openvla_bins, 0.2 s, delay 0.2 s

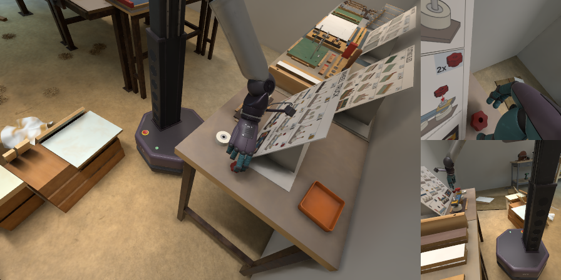R 97 61 655, -16 61 78, -22 75 -63, 53, tips 15 13 125, 24 81 126, 6 81 125, -10 40 66, -22 40 59. Base. Camera 1412, 17 -60 -78

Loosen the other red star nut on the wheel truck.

137 98 134 114 176 191 142 128 128 128 128 128 128 128 128 128 128 128 128 128 128 128 128 128 128
